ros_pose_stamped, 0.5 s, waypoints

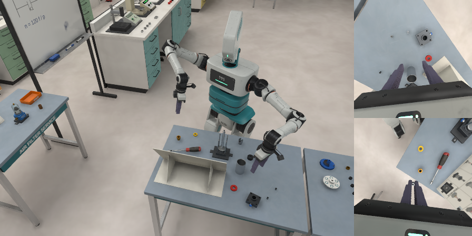R 448 -123 228, 11 -8 -99, 57 82 0, 9. L 447 506 174, 3 -13 -99, 99 -14 5, 65. Base. Camera 1392 861 1348, -52 -55 -65, -71 71 -3
right_pose: {position: {x: 0.4482, y: -0.1235, z: 0.2284}, orientation: {x: 0.298, y: 0.952, z: -0.021, w: 0.067}}
right_gripper: {position: 0.0090}
left_pose: {position: {x: 0.4473, y: 0.5055, z: 0.1738}, orientation: {x: 0.753, y: 0.654, z: -0.031, w: 0.059}}
left_gripper: {position: 0.0654}
base: {forward: 0.0000, left: 0.0000, turn_left: 0.000}

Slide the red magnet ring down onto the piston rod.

right_pose: {position: {x: 0.4480, y: -0.1237, z: 0.2283}, orientation: {x: 0.298, y: 0.952, z: -0.021, w: 0.066}}
right_gripper: {position: 0.0004}
left_pose: {position: {x: 0.4887, y: 0.4919, z: 0.1957}, orientation: {x: 0.671, y: 0.742, z: 0.000, w: 0.003}}
base: {forward: -0.0001, left: 0.0000, turn_left: 0.000}
